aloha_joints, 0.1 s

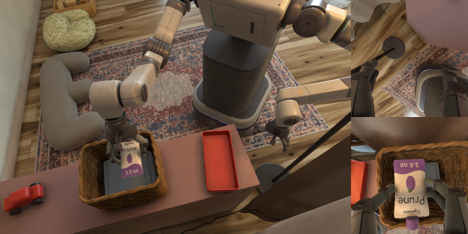R joints 95 -7 -26 57 30 -102 80, 864 -48 847, 27 22 -94, 67 -74 2, 62, tips 0 -39 145, 12 39 147, -12 41 146. L joints 41 85 -55 142 55 -72 151, 432 334 563, 0 0 -100, 0 -100 0, 126, tips 0 75 145, 12 -74 147, -12 -74 147. Torso joints 56. Camera 971 255 1505, -39 -33 -86, -53 85 -8
[0.716, 1.479, -0.962, 2.479, 0.957, -1.250, 2.635, 1.00, 0.000, 0.075, 0.145, 0.012, -0.074, 0.147, -0.012, -0.074, 0.147, 1.658, -0.120, -0.459, 0.992, 0.522, -1.787, 1.388, 0.49, 0.000, -0.039, 0.145, 0.012, 0.039, 0.147, -0.012, 0.041, 0.146, 0.056]

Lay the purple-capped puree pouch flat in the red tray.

[0.715, 1.476, -0.964, 2.476, 0.955, -1.250, 2.635, 1.00, 0.000, 0.075, 0.145, 0.012, -0.074, 0.147, -0.012, -0.074, 0.147, 1.617, -0.156, -0.503, 1.124, 0.515, -1.877, 1.519, 0.38, 0.000, -0.034, 0.145, 0.012, 0.038, 0.147, -0.012, 0.036, 0.146, 0.057]
